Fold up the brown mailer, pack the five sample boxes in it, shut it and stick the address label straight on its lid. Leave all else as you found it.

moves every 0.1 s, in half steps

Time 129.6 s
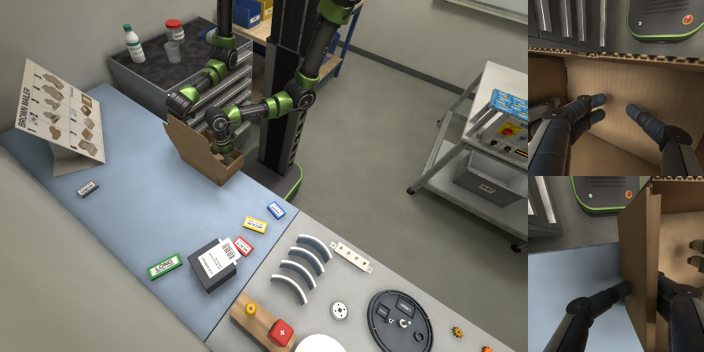C556 R428710435518597486578477441002t500512637i512531645m488531646e465650511 L461711418465591524572542445026t500522645i512479646m488479646e545650453

Ri500482496m500484496
Rm500483496
Rt500512492
hold
hold
hold
hold
hold
hold
hold
hold
hold
hold
Rt500513491m500482496
hold
hold
hold
hold
hold
hold
hold
hold
hold
hold
hold
Rt500513490 Lt500527503
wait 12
Rt500514489
Rt500510493i500485497m500486497 L513504507t500531501i500496500m500496500
R502504499t500505496i500490498m500491498 L513468507t500532501
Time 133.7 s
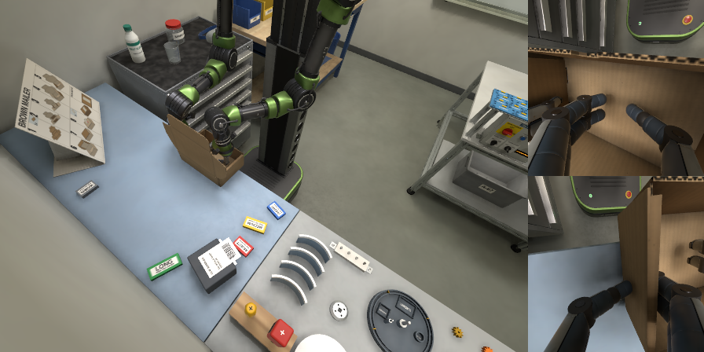C556 R428710435518597486578477441002t500512637i512531646m488532646e465650512 L461711418465591524572542445026t500522646i512479646m488479646e545650453

Rt500502499i500492499m500494499 L507442512509498506500t500531501m500497500
Rt500501500i500494500m500496500 L492436525519494525500t500521500
R502504500t500500501i500496500m500497500 L480440538528488544500t500489500
Rt500499501i500497500m500498500 L474450549534486554500t500477499
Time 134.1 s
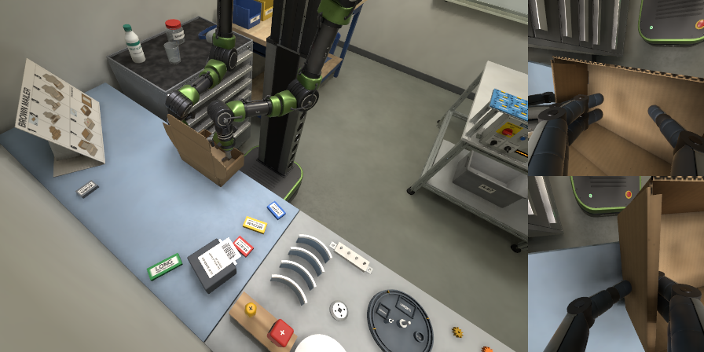C556 R428710434518597486578477441004t500511638i512532647m488532647e465650512 L460702422455584531569554451059t500551647i512475647m488475646e549651455

Rt500499501i500498500m500499500 L471454551538484557500t500476499
L471456553537484559500t500485498
Ri500499500 L474462545531486549500
Rt500499501m500500499 L485476529521492532500t500497499
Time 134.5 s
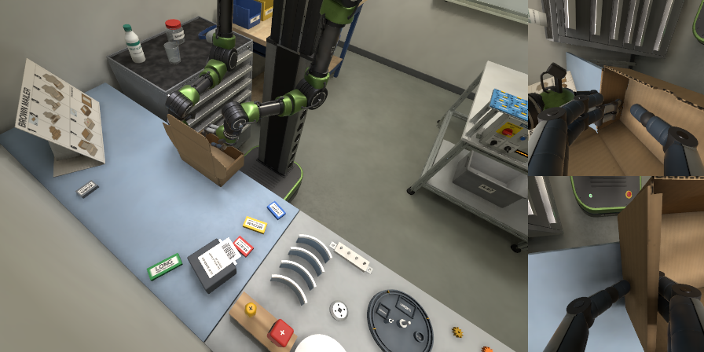C556 R428711434518597486578477441005t500510639i512532647m488533647e465650512 L454694431429558540550581471035t500528646i512475647m488475646e558652460

Rm500501500
Lt500499500
Ri500499500
Rm500497500 L501500502
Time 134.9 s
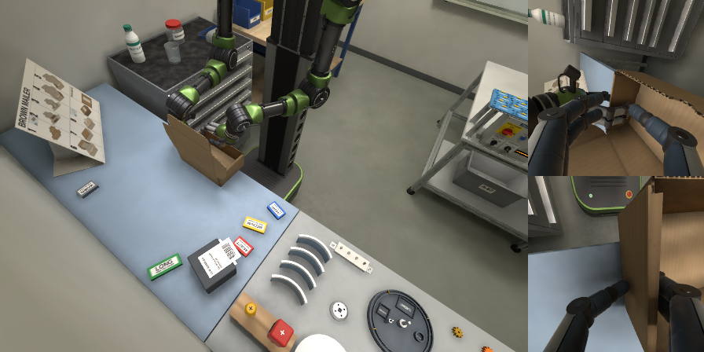C556 R428711434518597486578477441007t500509640i512533647m488534646e465650511 L453692432425552542545586475034t500526645i512475647m488475646e560652461

Ri500499500
hold
Rm500499500
R500500502 L501498502
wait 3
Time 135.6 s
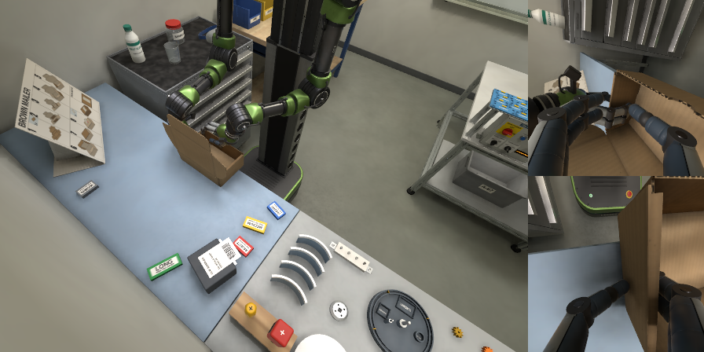C556 R428711434518597486578477441007t500509640i512533647m488533647e465650512 L453692433425552542545586475033t500526645i512475647m488475646e560652461

L486512517
L470524532500498502500
L458534543
L458536543
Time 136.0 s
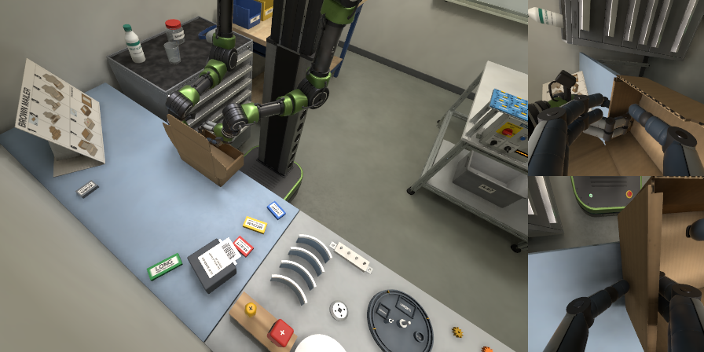C556 R428711434518597486578478441007t500509640i512533647m488533647e465650512 L448696437425551541545586476033t500526645i512475647m488475646e559652460

Rt500499501 L472536530
L486534515
L497528505
L500520502
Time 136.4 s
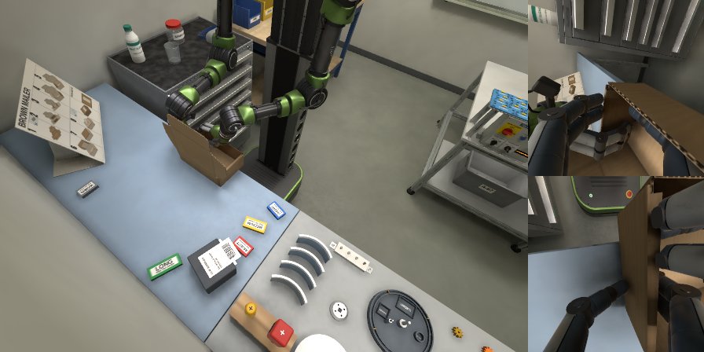C556 R428711434518597486578477441008t500508641i512533647m488533647e465650512 L446702440425551541545586476033t500526645i512475647m488475646e557651460

L502514500
L504512499498500500500
L507514498
Ri500497499m500501500 L507514498i500503500m500502500
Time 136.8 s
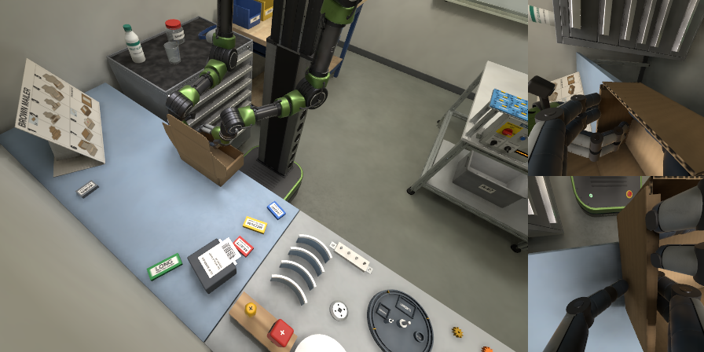C556 R428711435518597486578478441008t500508641i512533647m488533647e465650511 L446703440424551541544586475037t500526645i512471647m488472647e557651460

L509516496
L509516496i500507499m500505500
Ri500499500m500498500 L509520498i500509498m500507499
Rm500498499 L507520498i500512498m500509499
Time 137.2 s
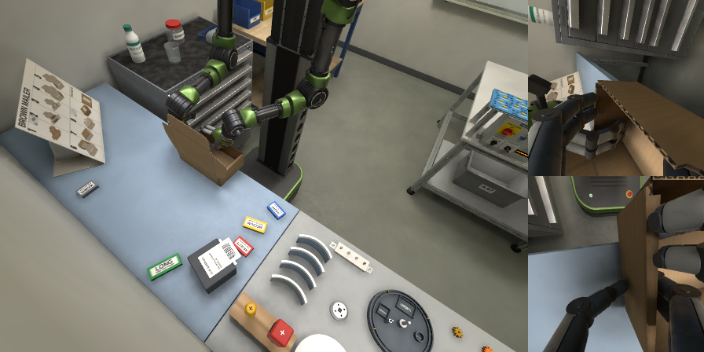C556 R428711435518597486578478441008t500507641i512532646m488533647e465650511 L447704439424550541544586475042t500526645i512466648m488468648e558651460

Li500515497m500511498
Li500517497m500513498
Rm500499500 L504516501i500519496m500515497
Li500521496m500517497
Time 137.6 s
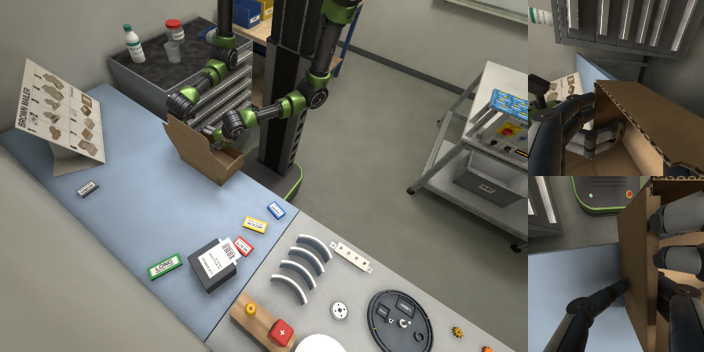C556 R428711435518597486578478441007t500507641i512532647m488532646e465650511 L447704439424550541543587475042t500526645i512466648m488467648e558651460

Li500523495m500518496
Li500524495m500519496
Li500525494m500521496
Li500526494m500521496
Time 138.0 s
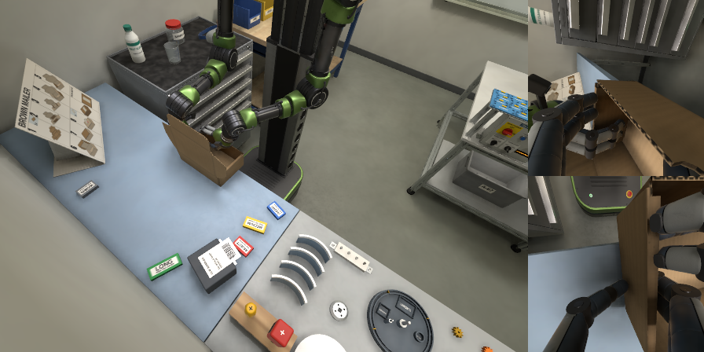C556 R428711435518597486578478441007t500507641i512532647m488532646e465650511 L447704439424550542543587475040t500526645i512468647m488469647e558651460

Li500527493m500522495
Ri500500501 L504506501t500509500i500517495m500513496
R498500501 L500478502t500512500i500513496m500509496
R496500501 L501450496i500511496m500507496
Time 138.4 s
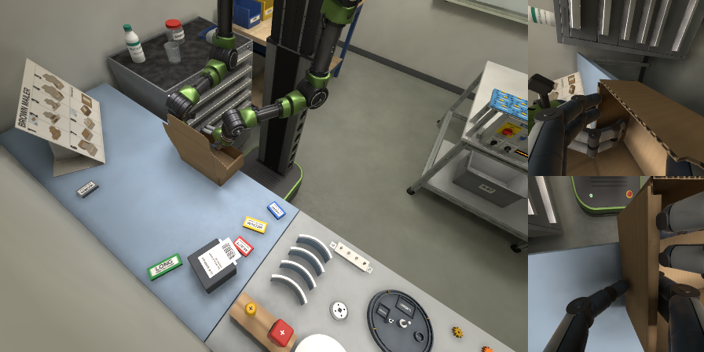C556 R428711435518597486578478441008t500507641i512533647m488533646e465650511 L447703439424551541544586475041t500534645i512475645m488476645e558652460

Rt500498502i500497499 L514430485i500507498m500503498
Rt500498501 L528420472i500492501m500490501
Rt500498501 L542422463i500485503m500487502
R499498498 L555430454500496500500i500485502m500488502
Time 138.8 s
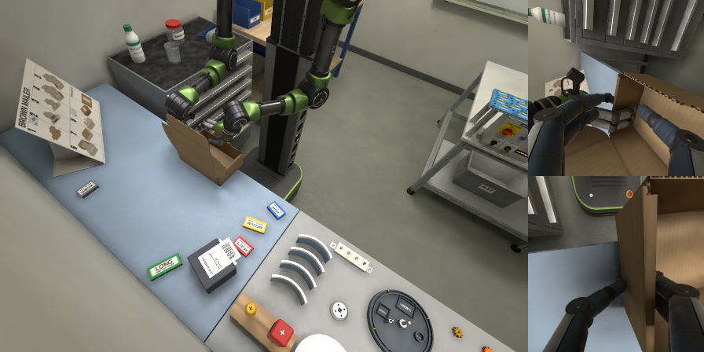C556 R427711435518597486578477441009t500505643i512531647m488532646e465650511 L451690434425552541545586475051t500538645i512471646m488468646e559652460

R490500483m500499500 L575450438497484497500
R479500466 L594468426496472493500
R474498456 L607478417492464490500i500497500
R472498456 L612482414492460490500
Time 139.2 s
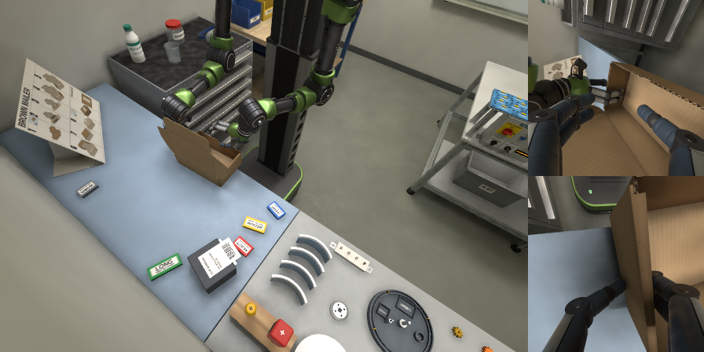C556 R424711429518597486578477441009t500505643i512530646m488532646e462649507 L467684421421556527552583480057t500538645i512464646m488464646e565651465

R472498456 L612482414492458492500
R472498456 L612482414492458492500
R472498456 L612482414492460490500
R472500456t500501499 L612482414490460489500
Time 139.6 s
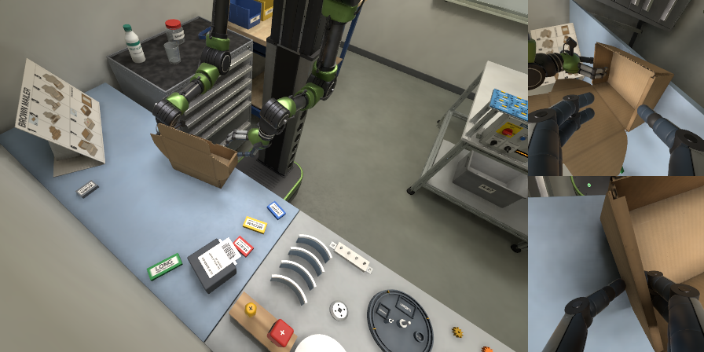C556 R419711422518597487578478441009t500504643i512530646m488533647e458646498 L485681405420560506559580490057t500538645i512463646m488464646e569650472

R472500456 L612484414490460489500
R472498456 L610482412490458489500
R472498456 L610482412492458490500
R470498456 L610484412492458490500
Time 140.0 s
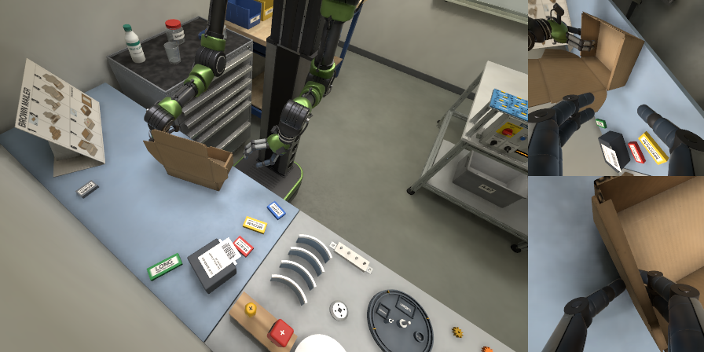C556 R414711414518597487578477441010t500504642i512530646m488534647e454643490 L504678390425564485565576501057t500538645i512463646m488464646e567650476

R470498456500498500500m500497499 L610484412492458490500
R475498461 L610482412490458489500
R483498475 L610482412491458487500
L597484423492464490500
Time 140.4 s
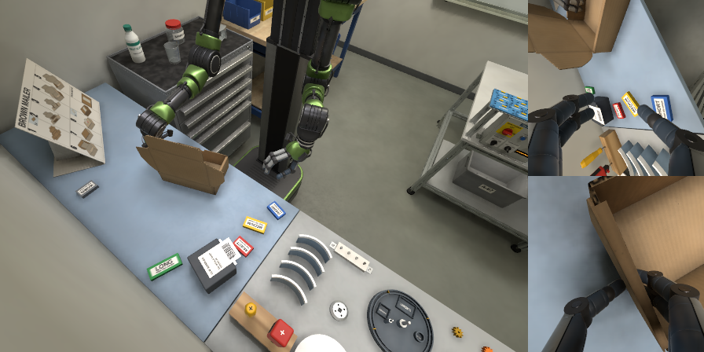C556 R410711408518597487578477442010t500504642i512530646m488534646e450638482 L522675374435567465568572513057t500538645i512463646m488464646e563651474

L566490450496476493500
hold
hold
hold
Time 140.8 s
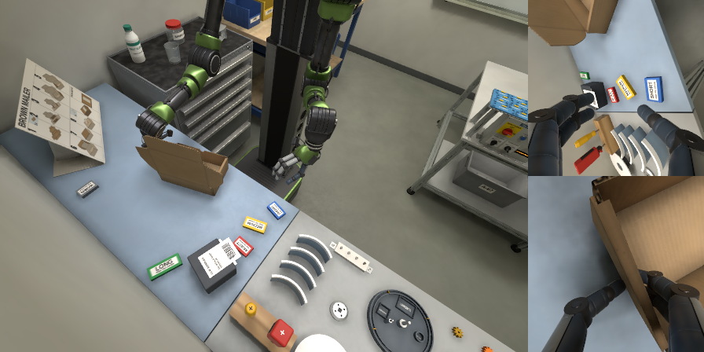C556 R410711408518597487578478442010t500504642i512530646m488534646e450638482 L528675370439568459568571517057t500538645i512463646m488464646e561651471

hold
hold
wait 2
L500498500
hold
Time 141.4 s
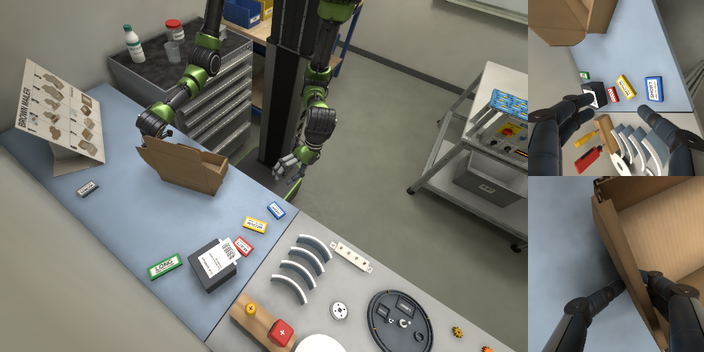C556 R410711408518597487578478442010t500504642i512530646m488533646e450638482 L528675369439568459568571517057t500538645i512463646m488464646e561651471

Rm500497500
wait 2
R499500504t500504498i500497499m500495499
R499500506t500512493i500490498m500487498
Rt500520486i500482495m500479495
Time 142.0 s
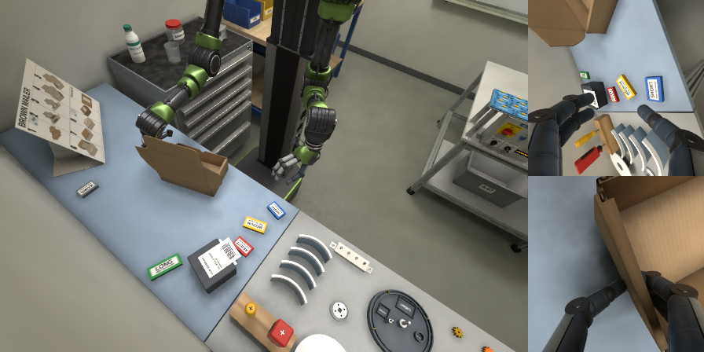C556 R410711408518597487578478442006t500507642i512526645m488533646e450638482 L528675369439568459568571517057t500538645i512463646m488464646e561651470

R501498504498502501500t500519485i500483495m500478494
R501498502498508501500t500518486m500478494
R503500503500516500500t500517487i500483495
R503500503500520500500
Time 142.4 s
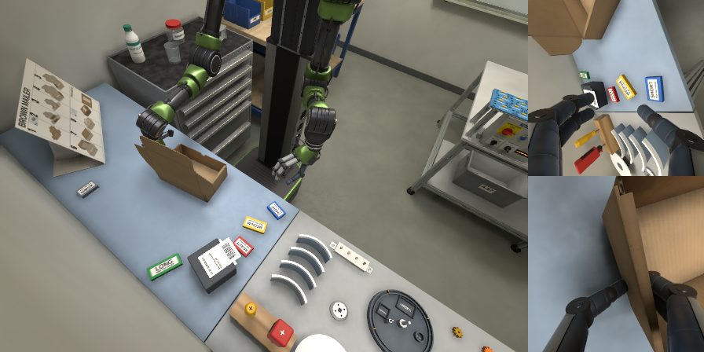C556 R410712408517597485575477438003t500508640i512526645m488531646e450638483 L528674369439568459568571517057t500538645i512463646m488464646e561651470

R503498503500524500500m500480495
R503498505500524500500
R503498505500524500500
R503498505500524500500
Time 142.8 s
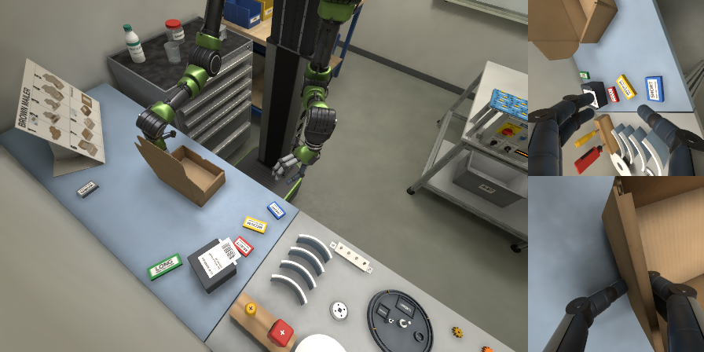C556 R410711408515597483566477428003t500508640i512526645m488531646e450638482 L528675369439568459568571517057t500538645i512463646m488464646e561651470

R503498503500524500500
R505498503500524500500
R503498503500522500500
R503498503502516500500
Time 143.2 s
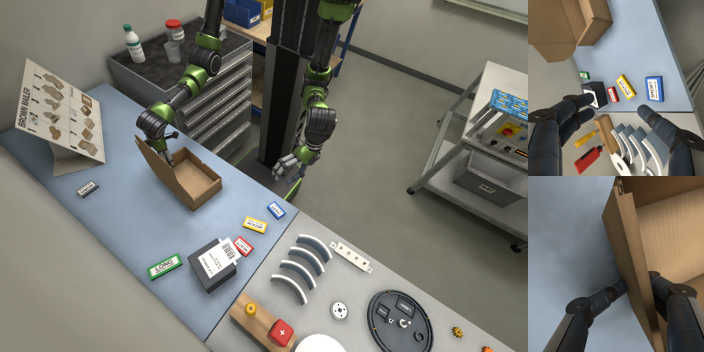C556 R411711409512597481556477420003t500508640i512526645m488531646e450638482 L528675369439568459568571517057t500538645i512463646m488464646e561651470

hold
hold
hold
R504498499t500512491i500487496m500484496 L479518476512470509500t500504500i500496500m500495500
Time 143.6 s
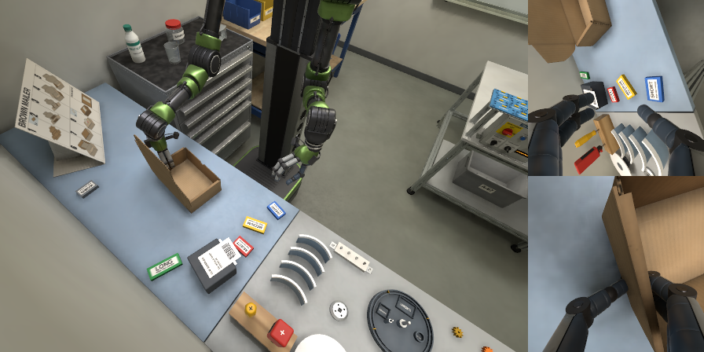C556 R411711409512598481554478419003t500508640i512526645m488531646e450638482 L528675369439568459568571517057t500538645i512463646m488464646e561651470

R507498498t500504497i500496499m500495499 L459536451525440516500t500512500i500488500m500487500
R508496494t500499500i500501500m500501500 L443552430536416521500m500488500
R508492492t500498500i500502500m500502500 L440556424542410523500
R510472492t500498500i500503500m500504500 L440552424545410526500i500496500
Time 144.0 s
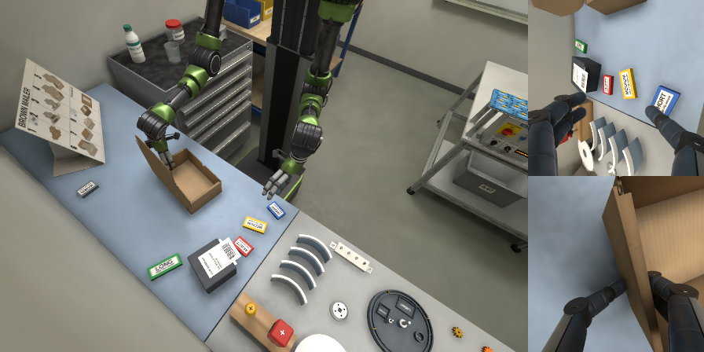C556 R412711407512598481554478419008t500505641i512528645m488533646e450637481 L519683357453571448541570558080t500549645i512452646m488452647e560652460

R511448497t500497500i500504500m500504500 L440546424547412526500
R512420503t500480502i500514501m500513500 L444540425550412525500
R503406511496504499500t500460504i500520501m500519501 L444534425550412523500
R469422534484526498500t500464504i500516501m500515501 L446528425552414521500
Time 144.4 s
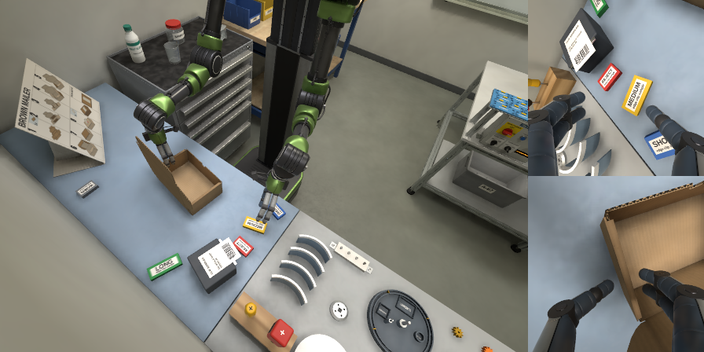C556 R413698407511597480553477418047t500480645i512542647m488547647e452639483 L509691344469581449494552585081t500549645i512451646m488451646e554649442

R428448557468550494500t500474502i500507500m500506500 L446524425554414522500
R399472576458568494500i500498500m500498499 L447520423557416520500
R386484585456576493500t500495500i500495500m500494500 L446520425557416518500
R386488587458578494500i500493500m500494500 L446522425558416516500
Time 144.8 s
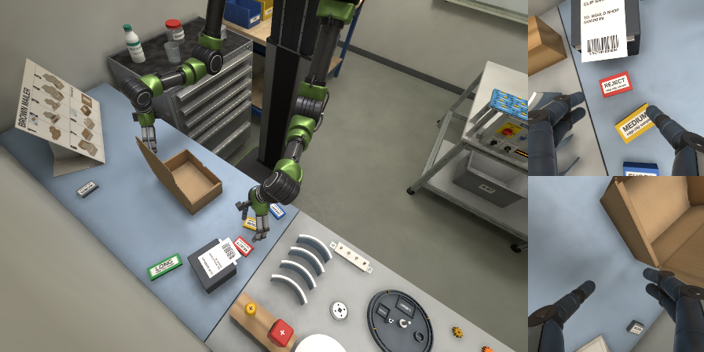C556 R397693419502590456519456412065t500463646i512543647m488547647e450644496 L500695331481592466447520583081t500550645i512451646m488451646e547642421

R386492585458580494500i500493500m500493500 L450524428554420513500
R389492582461580492500t500499500m500493500 L465516448539442508500
R395492577465576493500m500493500
R425492556476554496500
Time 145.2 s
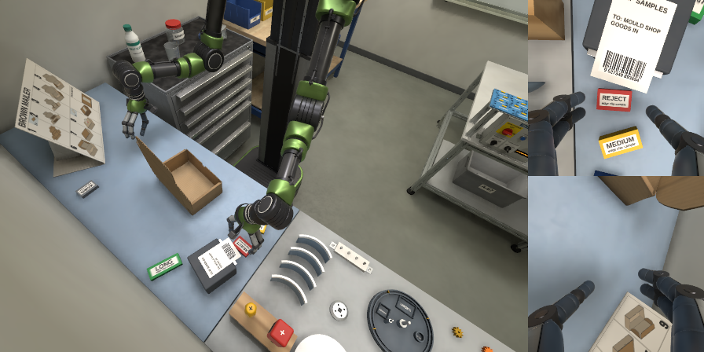C556 R378691431482578441479438424059t500462646i512538647m488539647e450647507 L494698323486597482424501565081t500550645i512451646m488451646e542630404

R461496532488530499500 L501498502500498502500
hold
hold
R500500500
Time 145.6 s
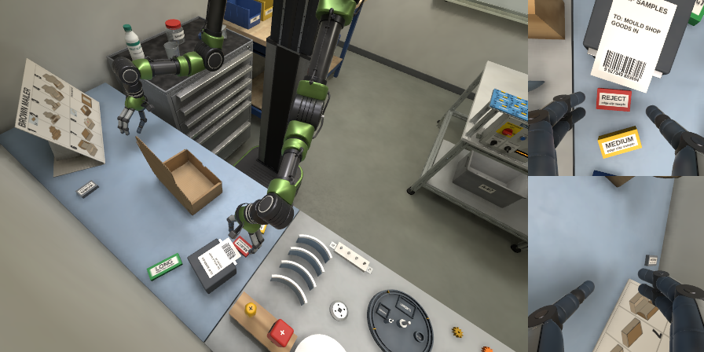C556 R375691434477576440472436429058t500462646i512538647m488537647e450647509 L494698323485597482423500564081t500550645i512451646m488451646e542630404

L500498500500500500500
hold
L501502502
L503524503
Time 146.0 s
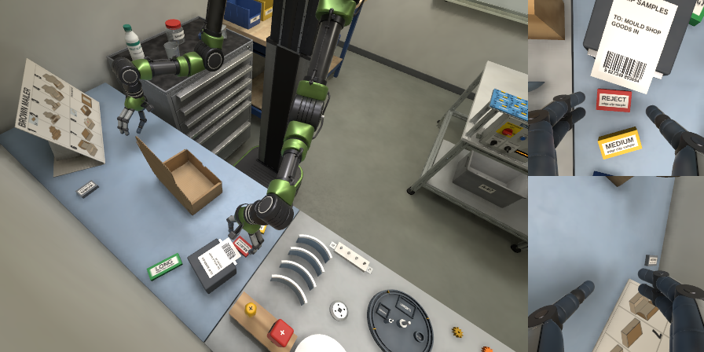C556 R375691433477577440473436429058t500462646i512538647m488537647e450647509 L494698323485597482423500564081t500550645i512451646m488451646e542630404

L504548501
L504560501
L504558501
L501550502
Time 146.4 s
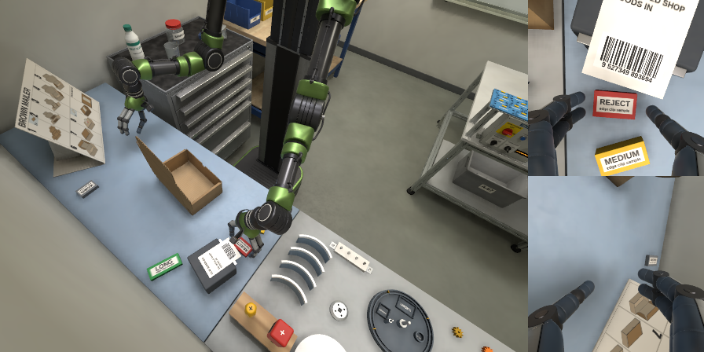C556 R375691433477577440473436428058t500462646i512538647m488537647e450647509 L495708323485597482423500564081t500550645i512451646m488451646e541628401

L501540502
L501526504
R501498502 L501512502
hold
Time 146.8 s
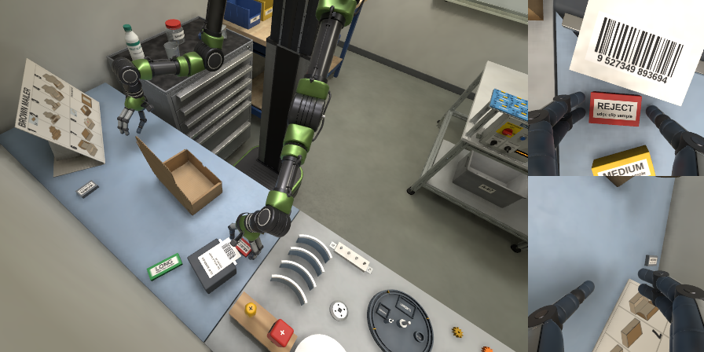C556 R375691433477577440473436429058t500462646i512538647m488537647e450647509 L495713323485597482423500564081t500550645i512451646m488451646e541625398

hold
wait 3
L501496504
hold
hold
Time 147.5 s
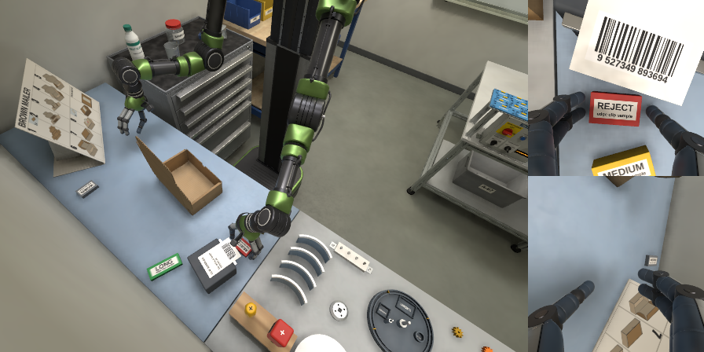C556 R375691433477577440473436428058t500462646i512538647m488537647e450647509 L495713323485597482423500564081t500550645i512451646m488451646e541625398

hold
Lt500495500i500505500m500505500
Li500506500
Lt500495500m500505500
Lt500495500i500506500m500505500
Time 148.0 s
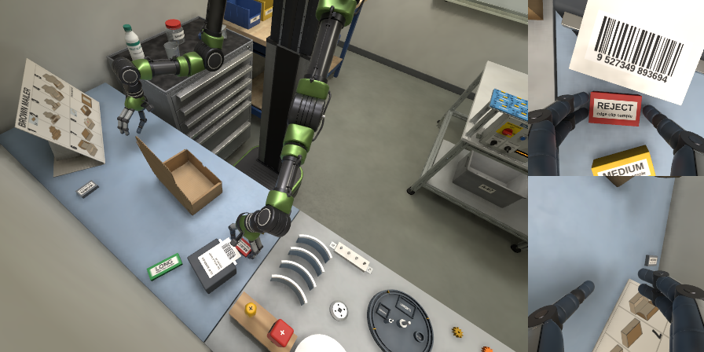C556 R375691433477577440473436428058t500462646i512538647m488537647e450647509 L495713323485597482423500564072t500545645i512456646m488456646e541625398

Lt500495500i500505500m500505500
Lt500495500i500505500m500505500
Lt500495500i500505500m500505500
Lt500497500i500502500m500502500
Lt500490499i500507500m500507500
Lt500483498i500512499m500512499
Lt500481496i500514498m500514498
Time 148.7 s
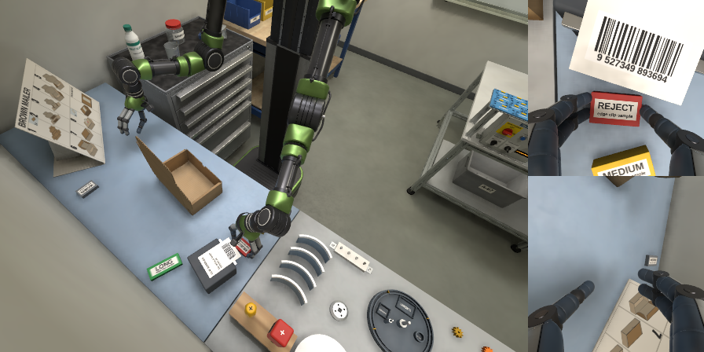C556 R375691433477577440473436428058t500462646i512538647m488537647e450647509 L495713323485597482423500564062t500540645i512460646m488460647e541625398

Lt500481497i500516498m500515498
Lm500516498
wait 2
L501484502
L501468502
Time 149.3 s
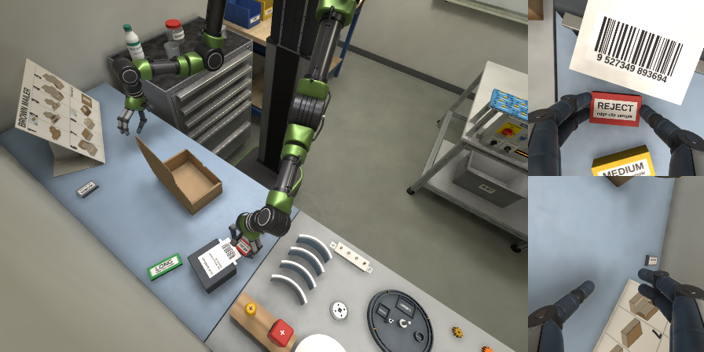C556 R375691433477577440473436428058t500462646i512538647m488537647e450647509 L495713323485597482423500564061t500539645i512460646m488460647e541626399

L501448502
L502438507500504502500
L507458531501532506500
L511484554502564511500
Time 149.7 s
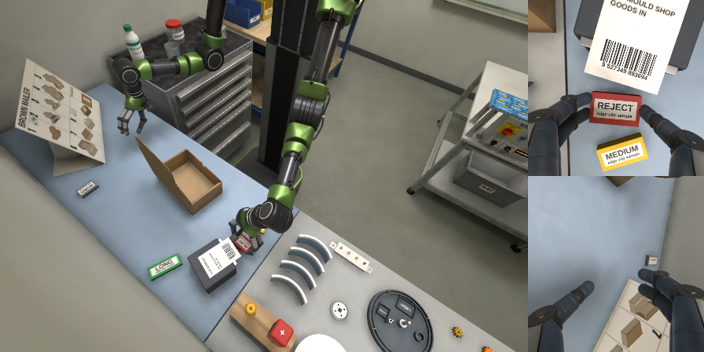C556 R375691433477577440473436428058t500462646i512538647m488537647e450647509 L495705323484597482424500566061t500539645i512460646m488460647e542629403

L510506566501588515500
L503510563498598516500
L492506556496602516500
L484502550494602515500
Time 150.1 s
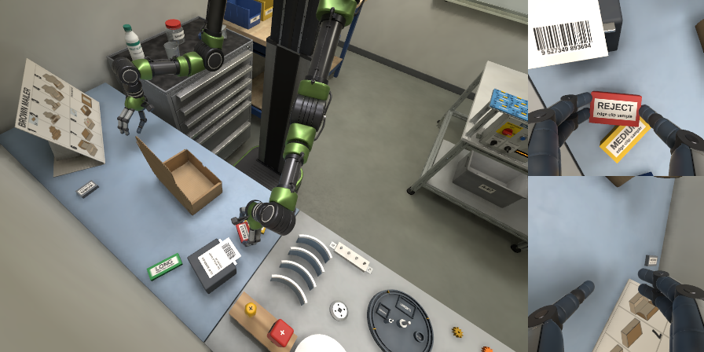C556 R375691433477577440473436428058t500462646i512538647m488537647e450647509 L496706334468595494471497596061t500539645i512460646m488460647e542627400

L475494541490602514500
L469490536488602514500
L463484532485602511500t500483497m500519497
L459480531483602510500
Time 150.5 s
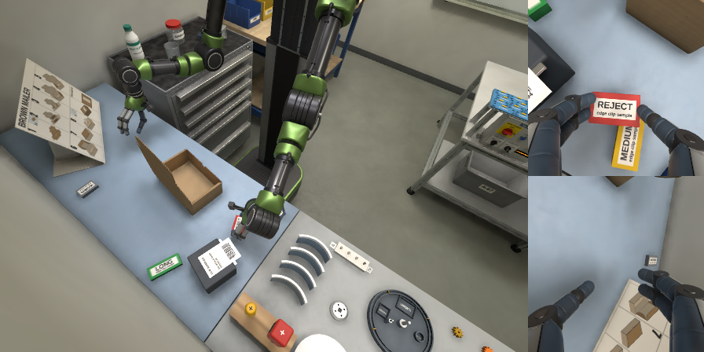C556 R375691433477577440473436428058t500462646i512538647m488537647e450647509 L491705340462592509530503595056t500536645i512465646m488461647e535618393

L453476532482602508500
L449474531482600508500
L447470532480600505500
L444468534480600505500
